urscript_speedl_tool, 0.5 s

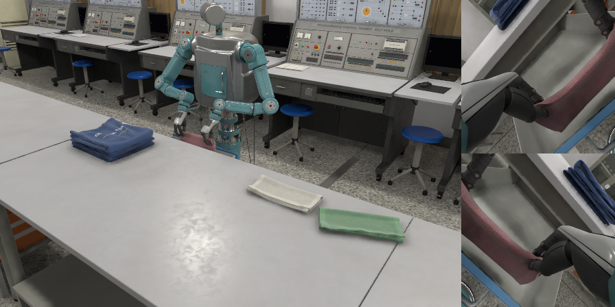R -294 883 2166, 6 99 10, -53 11 -84, 1, tips 15 34 125, 22 50 126, 2 50 125. L -130 883 2041, 8 99 9, 67 -12 74, 2, tips 15 -33 125, 21 -49 125, 3 -50 127. Base. Camera 1598, 0 42 91, 100 0 0

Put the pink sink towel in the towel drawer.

speedl(in_tool([0.000, 0.018, 0.094, 0.15, 0.00, 0.00]), a=5) # right
rq_move(255) # right
set_thumb([0.000, 0.000, 0.000]) # right
set_index([0.000, 0.000, 0.000]) # right
set_middle([0.000, 0.000, 0.000]) # right
speedl(in_tool([-0.001, -0.017, 0.095, -0.15, 0.00, 0.00]), a=5) # left
rq_move(255) # left
set_thumb([0.000, 0.000, 0.000]) # left
set_index([0.000, 0.000, 0.000]) # left
set_middle([0.000, 0.000, 0.000]) # left
set_base([0.000, 0.000, 0.000])
